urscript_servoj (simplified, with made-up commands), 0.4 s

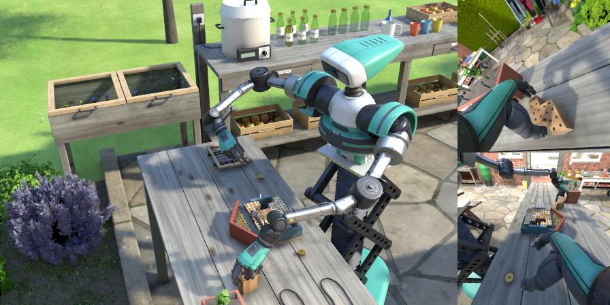R joints 73 84 -80 100 137 -77 -44, 353 -299 146, -50 29 -82, 49 87 1, 73, tips 15 3 124, 24 90 125, 7 92 125, -10 40 66, -21 40 59. L joints 69 24 -57 49 46 -54 21, 717 215 61, 1 0 -100, -100 4 -1, 74, tips 15 -2 124, 24 -91 125, 6 -91 125, -10 -40 66, -21 -39 60. Torso joints 279. Base. Camera 1414 1174 1263, -48 -71 -52, -82 57 -4
right: servoj([1.2771, 1.4714, -1.3942, 1.7378, 2.3829, -1.3388, -0.7757])
right: rq_move(60)
right: set_thumb([0.015, 0.003, 0.124])
right: set_index([0.024, 0.090, 0.125])
right: set_middle([0.007, 0.092, 0.125])
right: set_ring([-0.010, 0.040, 0.066])
right: set_little([-0.021, 0.040, 0.059])
left: servoj([1.2069, 0.4108, -0.9931, 0.8577, 0.8001, -0.9466, 0.3598])
left: rq_move(58)
left: set_thumb([0.015, -0.002, 0.124])
left: set_index([0.024, -0.091, 0.125])
left: set_middle([0.006, -0.091, 0.125])
left: set_ring([-0.010, -0.040, 0.066])
left: set_little([-0.021, -0.039, 0.060])
set_torso([0.279])
set_base([0.000, 0.000, 0.0000])

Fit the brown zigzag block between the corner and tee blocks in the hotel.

right: set_thumb([0.015, 0.002, 0.124])
right: set_index([0.024, 0.091, 0.125])
right: set_ring([-0.010, 0.041, 0.066])
right: set_little([-0.021, 0.039, 0.059])
left: rq_move(101)
left: set_thumb([0.015, -0.011, 0.124])
left: set_index([0.024, -0.083, 0.125])
left: set_middle([0.006, -0.083, 0.125])
set_base([0.000, 0.000, 0.0001])
